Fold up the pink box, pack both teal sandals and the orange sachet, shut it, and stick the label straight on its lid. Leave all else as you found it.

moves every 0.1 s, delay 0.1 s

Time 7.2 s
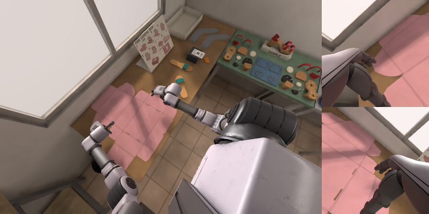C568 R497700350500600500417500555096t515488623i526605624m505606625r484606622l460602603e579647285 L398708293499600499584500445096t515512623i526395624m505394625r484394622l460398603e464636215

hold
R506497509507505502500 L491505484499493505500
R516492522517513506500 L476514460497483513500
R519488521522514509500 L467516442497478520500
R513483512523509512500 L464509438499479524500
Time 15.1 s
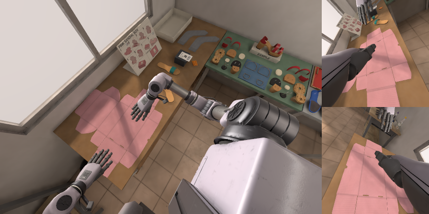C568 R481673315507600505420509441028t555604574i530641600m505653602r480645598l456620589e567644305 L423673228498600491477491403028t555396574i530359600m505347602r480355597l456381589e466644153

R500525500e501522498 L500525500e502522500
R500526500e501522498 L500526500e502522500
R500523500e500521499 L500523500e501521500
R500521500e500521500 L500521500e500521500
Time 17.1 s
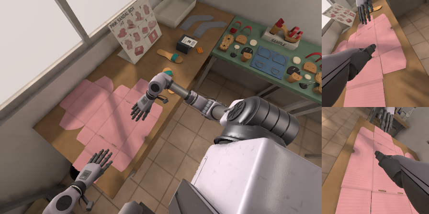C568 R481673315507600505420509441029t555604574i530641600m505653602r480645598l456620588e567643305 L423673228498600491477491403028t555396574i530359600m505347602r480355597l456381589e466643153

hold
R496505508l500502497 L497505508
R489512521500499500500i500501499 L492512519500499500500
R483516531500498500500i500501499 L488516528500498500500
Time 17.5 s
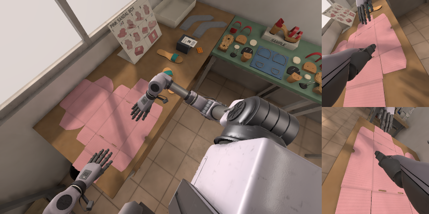C569 R480675317507600505420509441028t555604574i530640601m505653602r480645598l456620588e564643306 L423675231498600491477491403028t555396574i530359600m505347602r480355597l456381589e466644158

R481517533500498500500 L487518530500498500500
R482517531i500502498 L488518529
R483517530501499500500 L488518528500498500500
R484519531501498500500i500502497 L488519527
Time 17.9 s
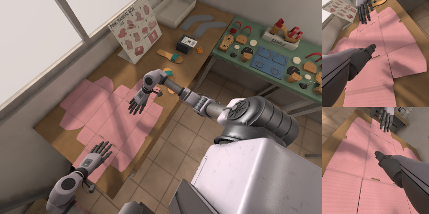C568 R472682331507600505421509439029t555604574i530641600m505653602r480645598l456620588e553640311 L417682243499600491479491403028t555396574i530359600m505347602r480355597l456381589e465646173

R485519530 L489520524501499501500
R491520521500499500500i500501499 L493520515501499501500
R498521510i500500499 L498520504
R506517497i500501499 L504515492
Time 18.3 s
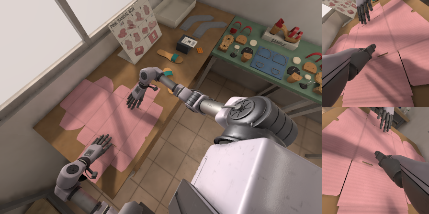C568 R467691342508600505423509437029t555604574i530641600m505653602r480645598l456620588e545638314 L413691252499600491481491402028t555396574i530359600m505347602r480355597l456381589e464646179

R514508484i500502497 L511508482
R521506475501501499500i500501498 L518506476498501500500m500502503
R524505471i500501498 L521505472i500499498m500503504
R524504472 L520504472498502500500i500499498m500504505
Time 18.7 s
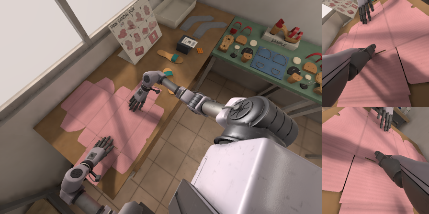C568 R472693336505600504422507438031t555604574i530642599m505656598r480645597l456620588e555641310 L417693246498600493481493402031t555396574i530357598m505343597r480355597l456381589e470647171

R524504473501500498500m500497505 L519504473i500499498m500505506
R523504474i500501497m500496505 L519503474497502500500i500499497m500506507
R523503473501500497500i500501497m500495507 L520503474i500499497m500506508
R523503473501500497500i500501497m500493508 L519504474i500499497m500507508
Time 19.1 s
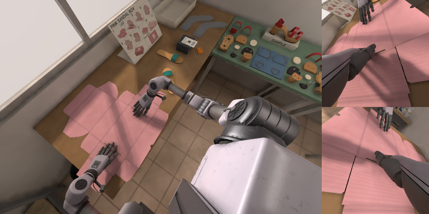C568 R480693325505600504421506439031t555604574i530643598m505657598r480645597l456620588e566643304 L425693236498600494480494402031t555396574i530357598m505343598r480355597l456381589e475647160

R523503473i500501496 L519504474497502500500i500499496
R523504474501500497500m500493508 L520503474
R524504473m500492508 L520503473i500499496m500509510
R524503473501500497500i500499501 L519503474i500500501
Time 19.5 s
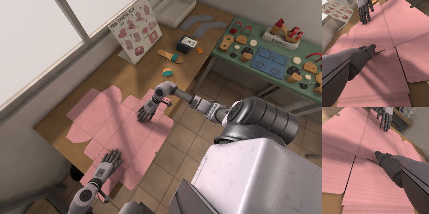C568 R488693315505600504420506440031t555604574i530643595m505657598r480645597l456620588e577644299 L432693226498600494479494402031t555396574i530357595m505343598r480355597l456380589e480645148

R523503474i500499503m500491510 L519503474497502500500i500501503
R523503474501500497500m500493508 L519503474i500502504m500510511
R523503474m500493509 L519503474497502499500i500501501
R519503479501500497500i500501500m500492510 L515503479m500511512
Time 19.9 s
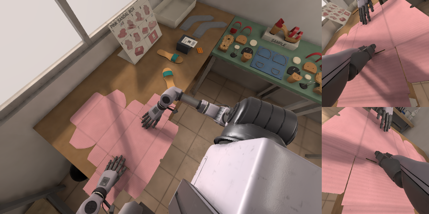C568 R497693305505600504420507441031t555604574i530643597m505656598r480645597l456620588e588642293 L439693217498600494478494403031t555396574i530357597m505344598r480355597l456380589e484641136

R511503489m500490511 L509503488m500511512
Lm500512513
Ri500501499m500490511
Rm500488512 Lm500513513
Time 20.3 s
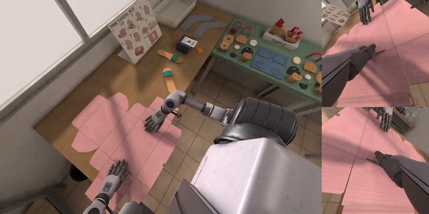C568 R500693301505600504419506441031t555604574i530644597m505656599r480645597l456621587e590642292 L441693214498600495477494403030t555396574i530357597m505345599r480355597l456380588e485640134

R504488499m500488513 L506493495m500513514
R504465500m500487513 L511475494497501500500m500514514
R501456515500499499500m500491508 L525475491500502500500
R497465537498497502500m500505495 L540490489503503499500m500497497
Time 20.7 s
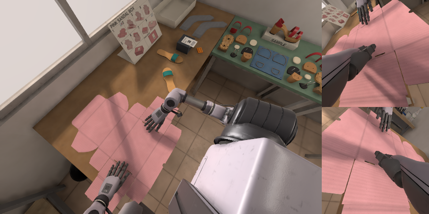C569 R500683302506600505420508441026t555604574i530645596m505644611r480645597l456621587e591638300 L445686212498600494476494403024t555396574i530357597m505357612r480355597l456380588e484636128

R496479555497496504500m500508492l499503497 L552503488505503498500m500491492
R495491564496496505500m500508492 L555506487506503497500m500491491
R493498568495496505500m500504496 L553507485507503497500m500494494
R491500570496495505500l500499500 L552508485507504498500
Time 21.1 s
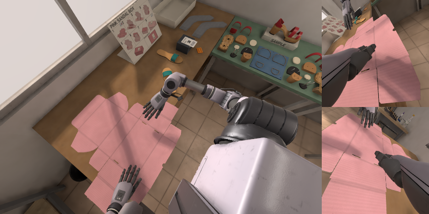C568 R498676325500600499423499436030t555604574i530645596m505652603r480645597l456623584e586630317 L466687207501600502472502404028t555396574i530357597m505349604r480355597l456380588e500628117

R490510566496495505500m500501499l500499501 L541516489505503499500
R486525558496496506500 L523528494502501499500
R481536544497497505500 L508531498501500499500
R480540532497498504500 L502526500m500500499
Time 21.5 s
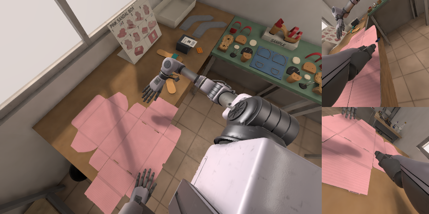C568 R492682352491599491428487432030t555604574i530645596m505653602r480645597l456622585e566631324 L481696203502600508469508405029t555396574i530357597m505346602r480355597l456380588e515626118

R482539520498498503500 L500521499m500501501
R482529502499497502500 L500514499
R481516485500496500500 Lr500502503
R482507477501497500500 L501501499r500503503
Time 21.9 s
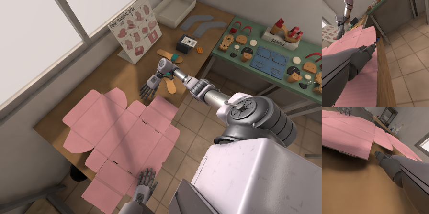C568 R484696357488598487431482430030t555604574i530645596m505653602r480645597l456622585e550630325 L481703203502600509469510405029t555396574i530357597m505346602r480354595l456380588e517628121

R484503476 Lr500503504l500498497
R485502476
R486501478 L500499500r500504504
R491501486 L499484502496501500500r500502503l499498496
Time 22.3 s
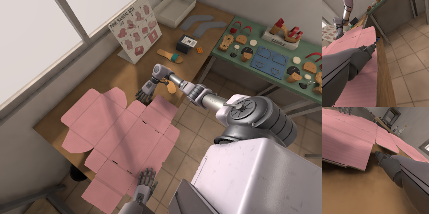C568 R478697348488598487432483428030t555604574i530645596m505653602r480645597l456622585e550634321 L481703204502600509469510405029t555396574i530357597m505346602r480354596l456379588e517628121

L498467506494501501500r500503503
L496459510494500502500r500503503l499498497
L492458515494500502500m500499499r500499498
L481466526492501502500m500500499r500497496
